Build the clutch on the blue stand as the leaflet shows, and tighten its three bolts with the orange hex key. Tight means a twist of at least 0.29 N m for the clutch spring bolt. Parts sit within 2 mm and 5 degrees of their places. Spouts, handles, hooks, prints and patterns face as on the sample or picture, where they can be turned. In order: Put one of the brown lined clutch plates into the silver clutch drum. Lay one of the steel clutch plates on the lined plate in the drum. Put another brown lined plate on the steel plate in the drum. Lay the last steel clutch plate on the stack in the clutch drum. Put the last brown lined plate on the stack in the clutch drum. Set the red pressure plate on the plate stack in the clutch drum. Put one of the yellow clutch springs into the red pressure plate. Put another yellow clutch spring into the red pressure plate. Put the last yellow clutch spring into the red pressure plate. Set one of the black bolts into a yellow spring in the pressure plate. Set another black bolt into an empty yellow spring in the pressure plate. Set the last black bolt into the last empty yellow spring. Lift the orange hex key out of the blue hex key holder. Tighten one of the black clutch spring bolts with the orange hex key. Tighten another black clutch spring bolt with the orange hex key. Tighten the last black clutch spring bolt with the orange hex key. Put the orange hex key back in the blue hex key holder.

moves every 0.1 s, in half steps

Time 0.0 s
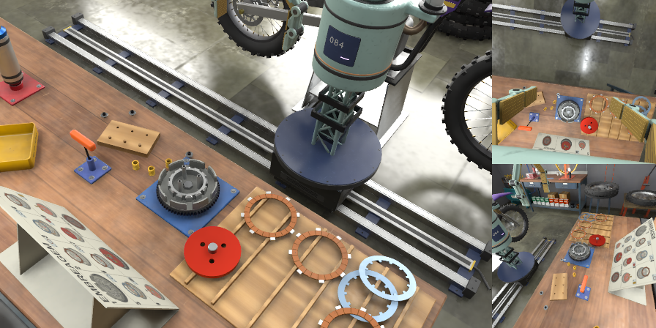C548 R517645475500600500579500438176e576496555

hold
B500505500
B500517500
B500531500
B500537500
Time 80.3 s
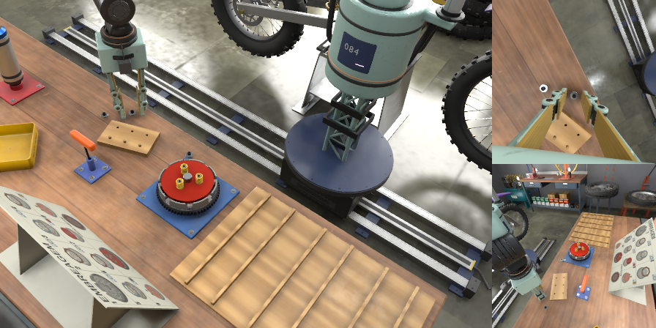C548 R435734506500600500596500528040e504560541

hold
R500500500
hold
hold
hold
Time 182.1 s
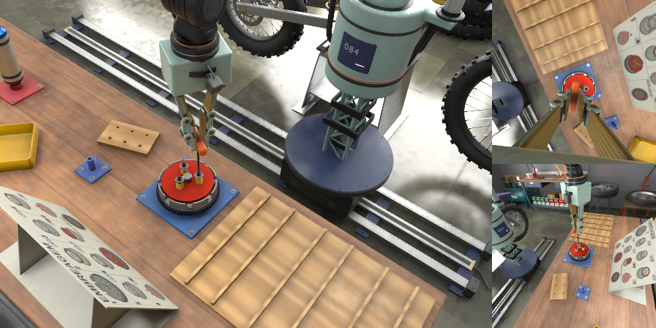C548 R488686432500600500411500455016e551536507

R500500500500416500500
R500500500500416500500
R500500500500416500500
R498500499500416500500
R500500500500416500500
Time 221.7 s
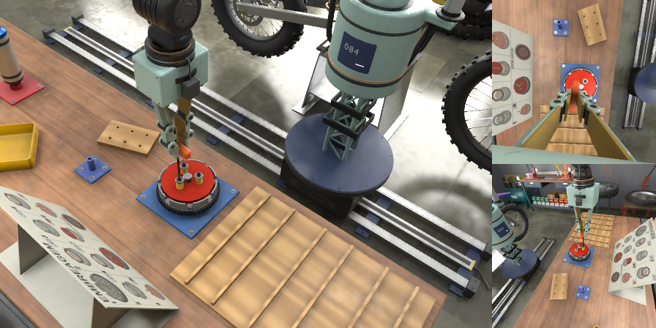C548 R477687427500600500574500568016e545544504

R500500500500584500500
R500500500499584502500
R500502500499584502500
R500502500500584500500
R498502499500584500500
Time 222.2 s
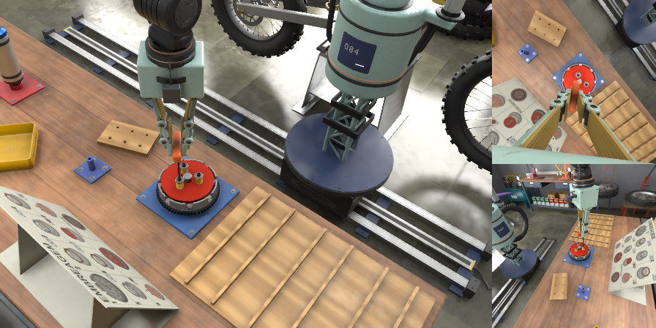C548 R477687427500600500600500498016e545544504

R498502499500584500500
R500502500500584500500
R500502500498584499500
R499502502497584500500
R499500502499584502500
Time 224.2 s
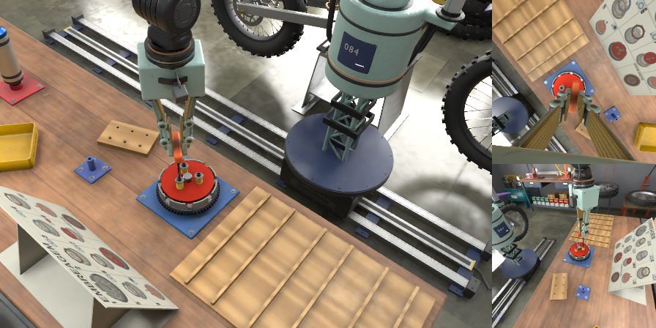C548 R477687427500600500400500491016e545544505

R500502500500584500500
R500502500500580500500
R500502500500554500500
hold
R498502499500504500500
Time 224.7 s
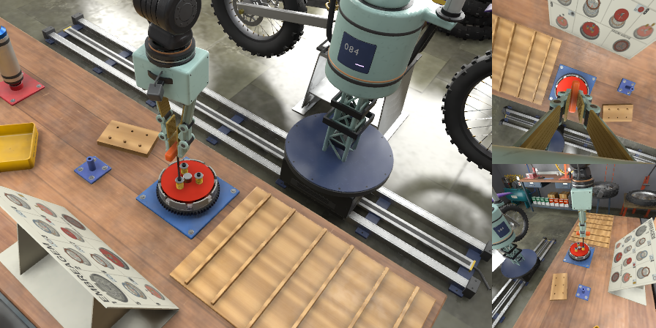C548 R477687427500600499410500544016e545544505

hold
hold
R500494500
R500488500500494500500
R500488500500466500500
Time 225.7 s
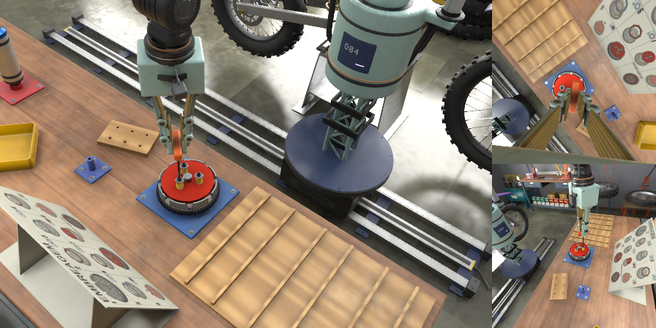C548 R477686427500600500402500478016e545543505

R498500499500416500500
R500500500500416500500
R500500500500416500500
R500500500500416500500
R498500499500416500500
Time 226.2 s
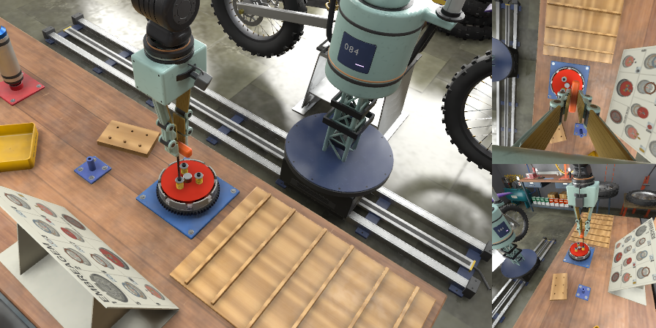C548 R477686427500600500444500417016e545543505

R500500500500416500500
R500500500500416500500
R500500500500416500500
R500500500500416500500
R500500500500416500500
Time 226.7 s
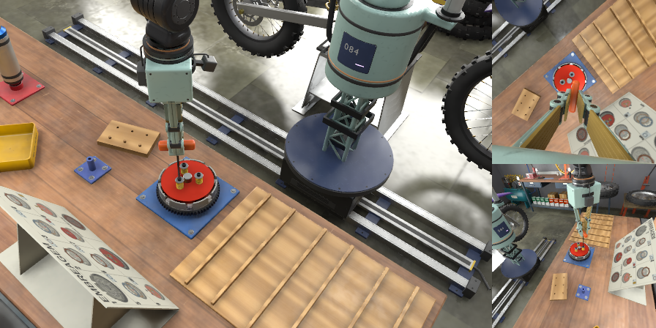C548 R477686427500600500516500401016e545544505

R500500500500416500500
R500500500500416500500
R501500498500416500500
R501500498499416502500
R500500500499416502500
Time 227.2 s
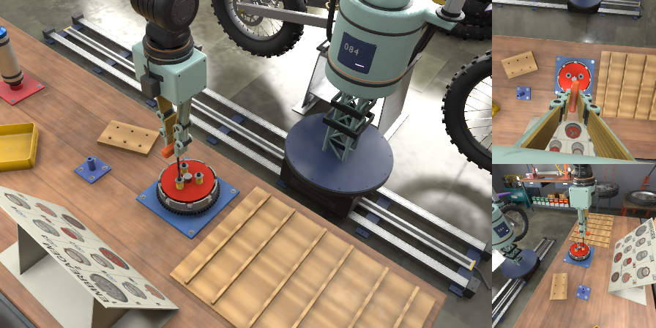C548 R477686427500600500580500440016e545544505

R500500500500416500500
R500500500500416500500
R500500500502416501500
R502500501500416500500
R501498498500416500500
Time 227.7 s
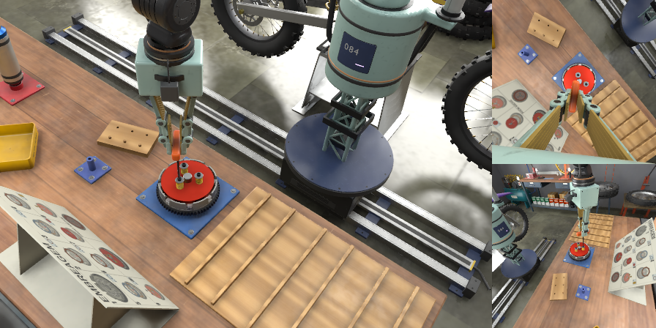C548 R477686427500600500599500511016e545544505

R500500500500416500500
R502500501500416500500
R502500501500416500500
R500500500500416500500
R500498500500416500500
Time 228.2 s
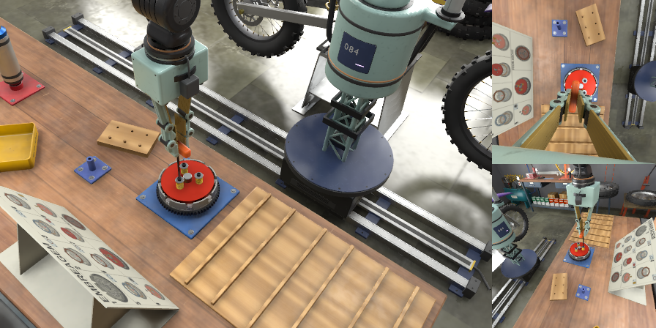C548 R477686427500600500564500577016e545543505

R500500500500416500500
R502500501500416500500
R500500500499416502500
R500500500500420500500
R500504500500446500500
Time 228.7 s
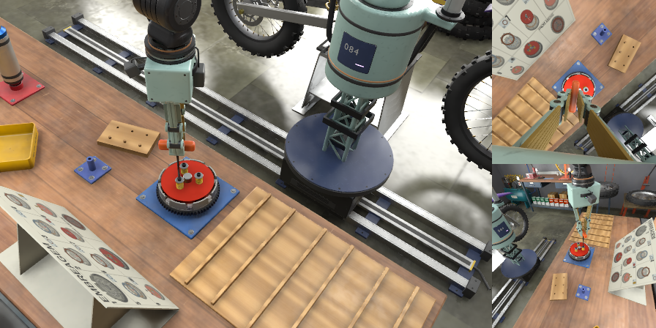C548 R478686427500600500495500600016e545543505

R500510500500478500500
R499510502
hold
R500500500
R500500500500498500500
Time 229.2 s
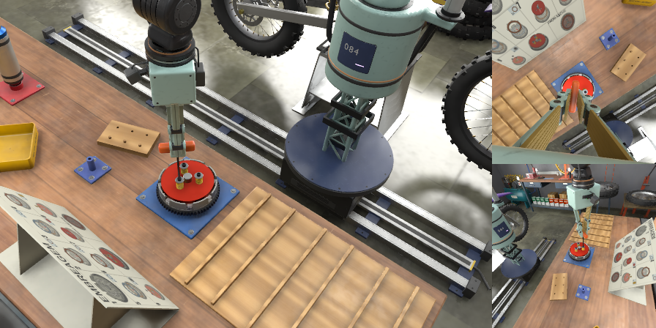C548 R478687427500600500485500599016e545544505

hold
hold
R500498500500534500500
R500498500500568500500
R498500499500584500500
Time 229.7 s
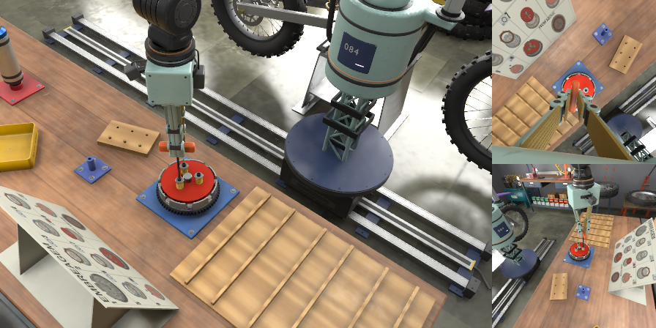C548 R478687427500600500507500600016e545544505

R500500497500584500500
R500500497500584500500
R500500500499584502500
R500500500497584500500
R500500500497584500500
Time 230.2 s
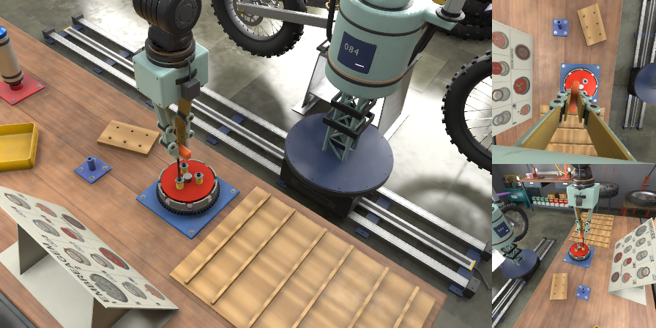C548 R478687427500600500574501567016e545544505

R498500499500584500500
R500500497500584500500
R498502499499584502500
R500502500497584500500
R498502499497584500500
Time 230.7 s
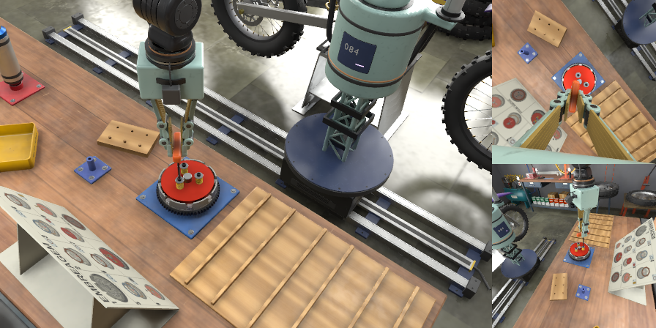C548 R477687427499600500600501498016e545544504

R498502499498584499500
R498502499498584499500
R500502500497584500500
R500502500497584500500
R498502499498586499500
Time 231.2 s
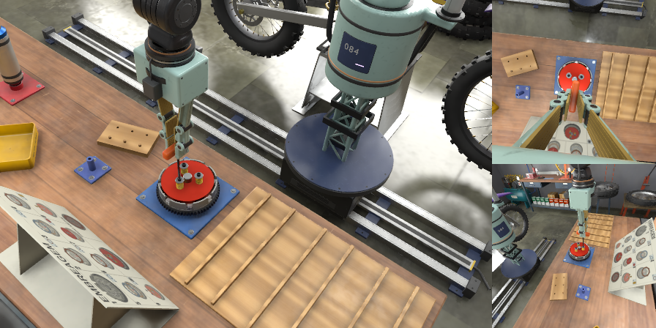C548 R477687427500600499571500430016e545544505

R498502499498586499500
R500502500499584502500
R500502500499584502500
R498502499498584499500
R498502499498584499500
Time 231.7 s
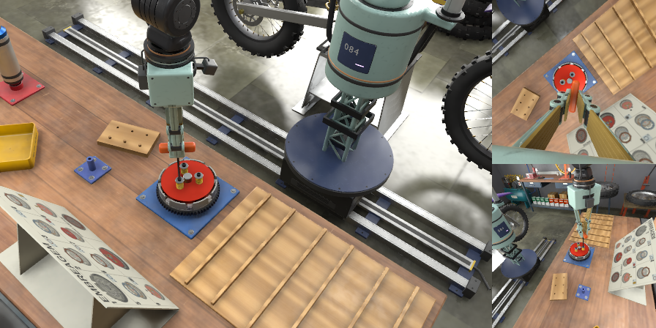C548 R477687427500600501503501400016e544545504

R502502501497584500500
R500502500499584502500
R500502500499584502500
R500502500498584499500
R500502500498584499500
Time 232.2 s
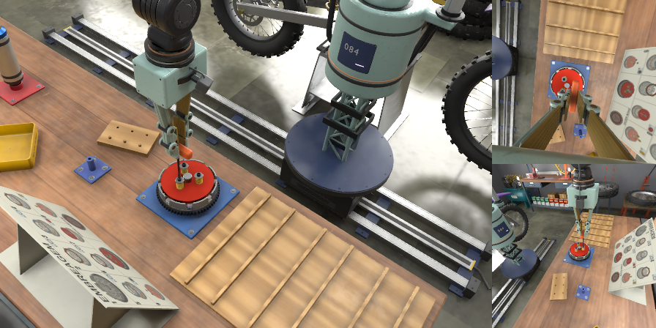C548 R477687427500600500434500425016e544544504

R500502500497584500500
R500502500500584500500
R500502500500586500500
R498502499498586499500
R500502500497584500500
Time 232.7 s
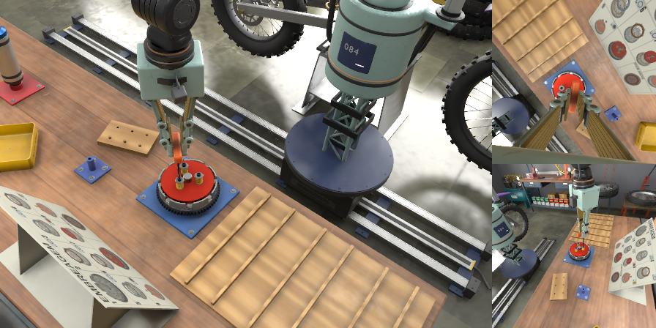C548 R477688427500600500400500492016e544544505

R501502498499584502500
R501502498500580500500
R500502500500554500500
hold
R498502499
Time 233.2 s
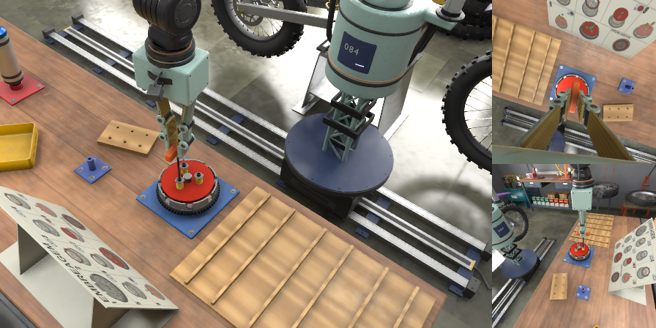C548 R477688427500600499411500545016e544544505

R498502499500500500500
hold
R500502500
R500498500
R500492497
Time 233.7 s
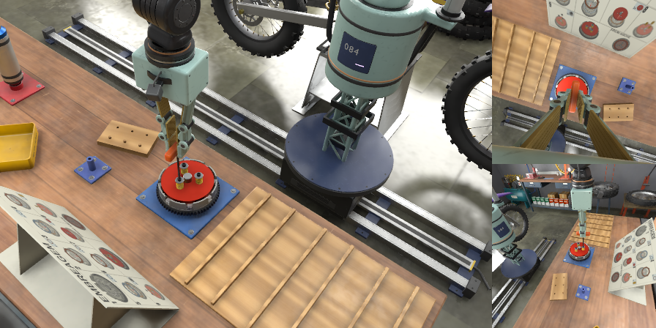C548 R477688427500600500411500545016e544544505

R500488500499480502500
R500492500499450502500
R500498500499426502500
R498500499500418500500
R500500500501416498500
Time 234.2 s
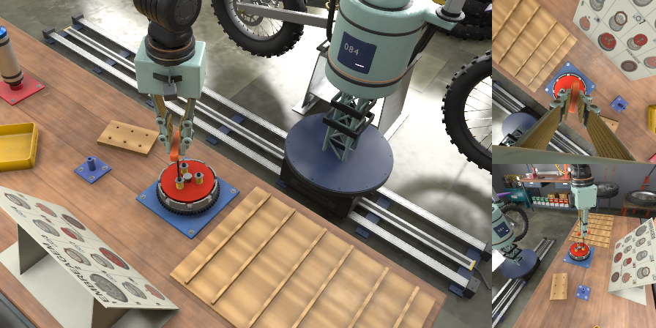C548 R477686427499600499400500501016e545543505

R499498502501416498500
R498500499500416500500
R498500499500416500500
R500500500502416501500
R500500500502416501500
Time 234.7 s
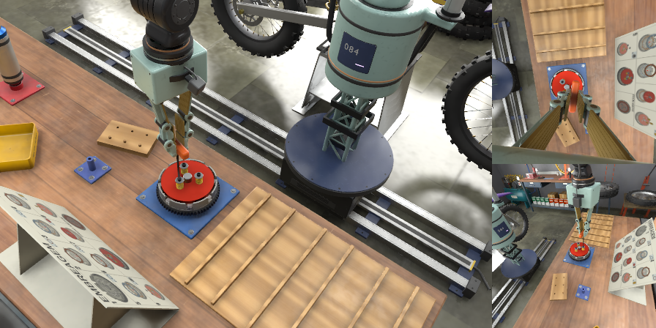C548 R477686427500600500427500432016e544544505

R500500500500416500500
R500500500500416500500
R500500500500416500500
R500500500500418500500
R500500500500418500500
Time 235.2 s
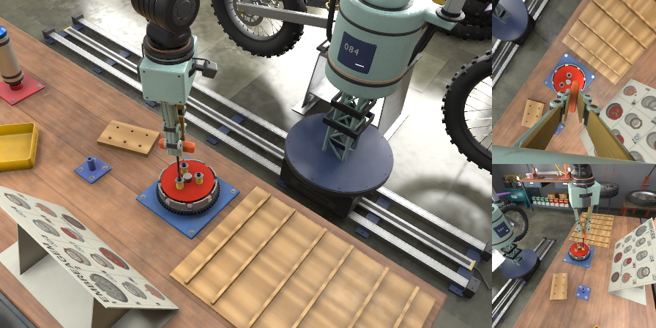C548 R477686427500600500493500400016e545544505

R500500500500416500500
R501500498500414500500
R501500498500416500500
R500500500500416500500
R500500500500416500500
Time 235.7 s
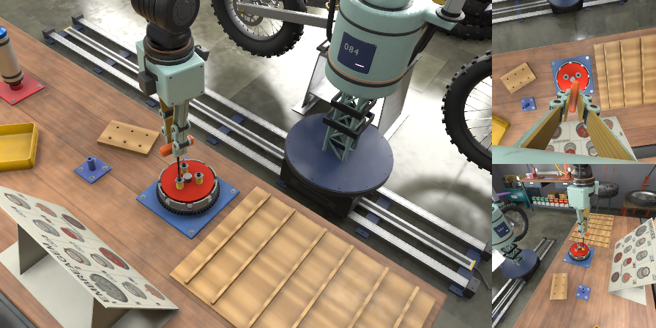C548 R477686427500600500563500423016e545544505

R500500500500416500500
R501500498500416500500
R500500500500416500500
R500500500500416500500
R500500500500416500500
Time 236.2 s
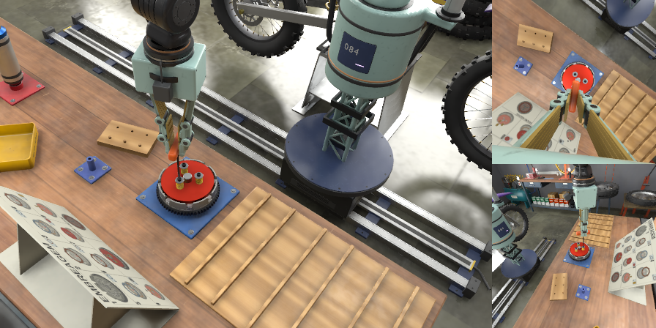C548 R477686427500600500599500488016e545544505

R502500501500416500500
R502500501500416500500
R500500500500416500500
R500498500500416500500
R500500500500416500500
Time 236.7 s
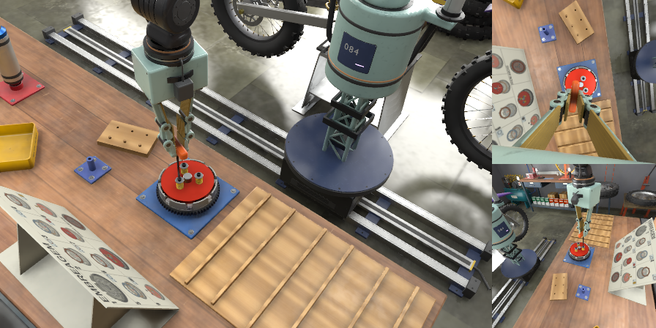C548 R477686427500600500580500559016e545544505

R502500501499416502500
R502500501499416502500
R502498501500416500500
R498498499500416500500
R498500499500416500500
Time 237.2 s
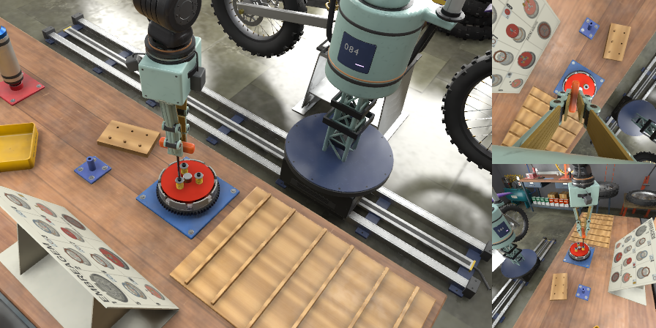C548 R478686427500600500518500598016e545543505

R500502500500430500500
R500508500500462500500
R500510500
hold
R500504500
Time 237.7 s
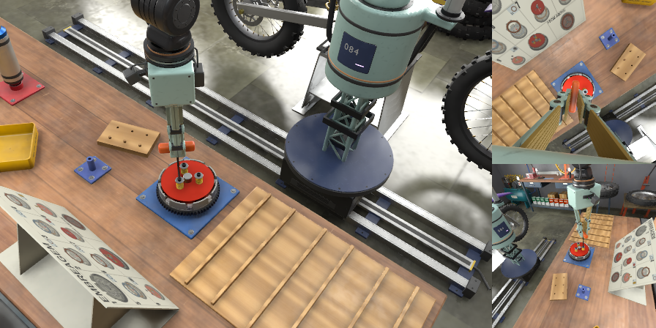C548 R477687427500600501486500599016e544545504

hold
R500500500
R498500499500514500500
R500500500500546500500
R500500500499572502500
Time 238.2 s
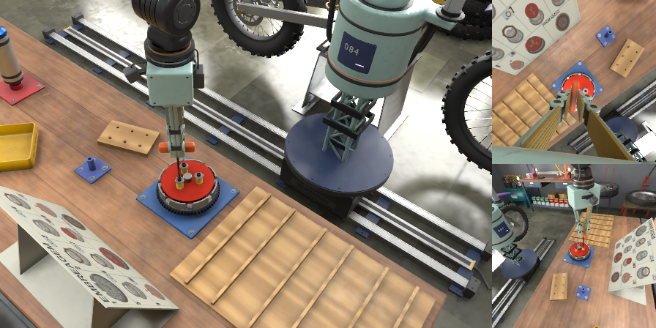C548 R478687427500600500500500600016e544544504

R500500500499582502500
R498500499500584500500
R497500498498584499500
R498500499500584500500
R500500500499584502500
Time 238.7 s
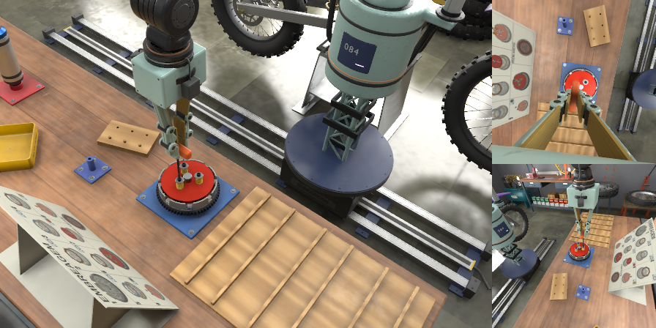C548 R477688427501600500568500573016e544545504

R501500498499584502500
R500500500499584502500
R498500499500584500500
R498502499498584499500
R498502499498584499500
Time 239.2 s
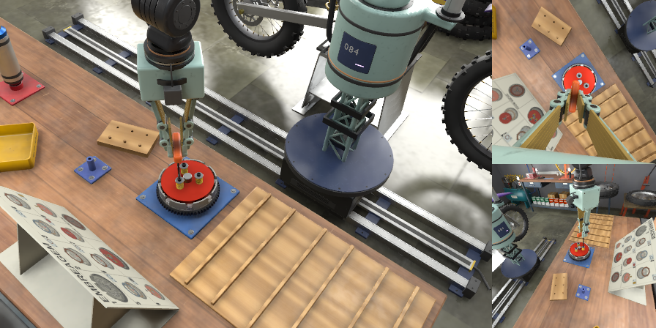C548 R477688427500600500600500507016e544545504

R500502500499584502500
R498502499500584500500
R498502499500584500500
R500502500497584500500
R500502500497584500500
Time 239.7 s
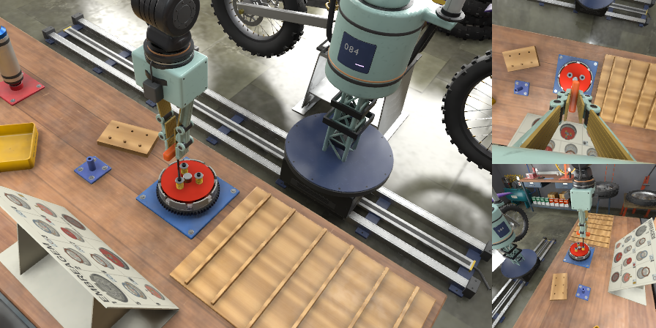C548 R477688427500600500577500436016e544544504

R500502500499586502500
R498502499500584500500
R498502499498584499500
R498502499498584499500
R500502500497584500500
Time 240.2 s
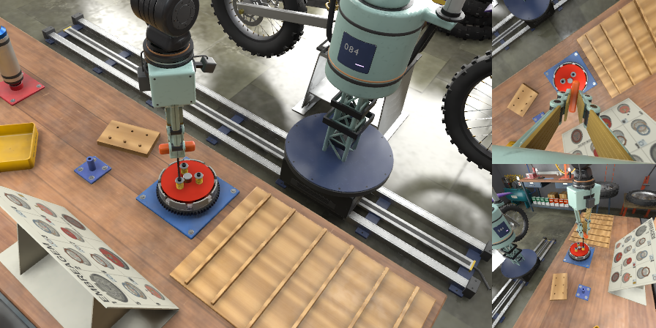C548 R477688427500600500512500401016e544545504

R500502500499584502500
R500502500499584502500
R500502500498584499500
R498502499498584499500
R500502500498584499500
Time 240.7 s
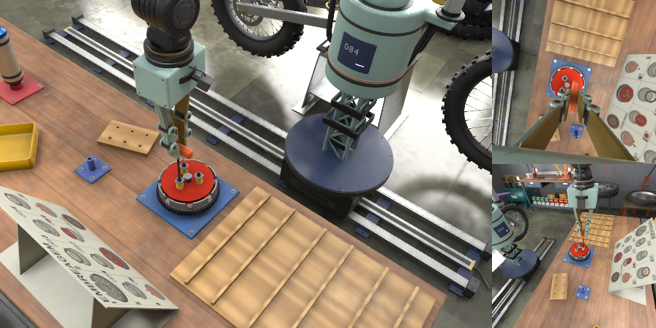C548 R477688427500600500440500420016e544544504

R500502500499584502500
R500502500499584502500
R500502500497584500500
R498502499498584499500
R500502500498584499500
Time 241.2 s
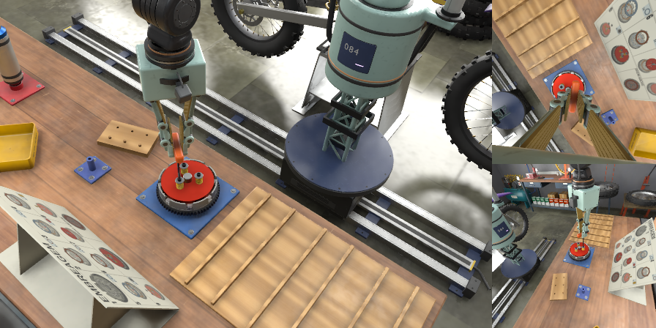C548 R477688427500600500401500483016e544544505

R501502498500584500500
R501502498499584502500
R501502498499572502500
R498502499498540499500
R498502499498514499500
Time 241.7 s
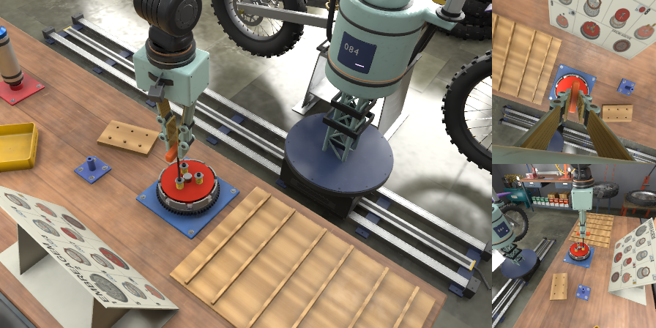C548 R478688427500600500410500544016e545544504

hold
hold
R500496500499498502500
R498490499499492502500
R498490499500464500500
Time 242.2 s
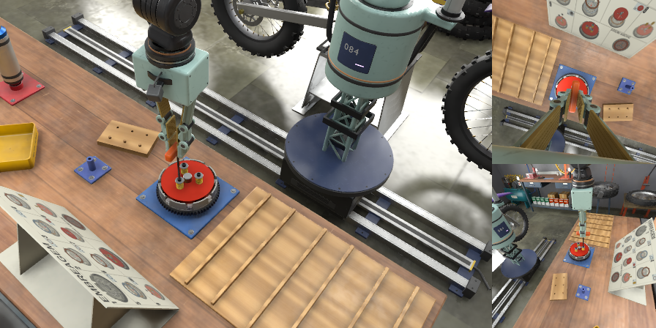C548 R477687427500600500410500544016e545544505

R498494499499436502500
R500500500500420500500
R500498500500416500500
R500500500500416500500
R499500502500416500500
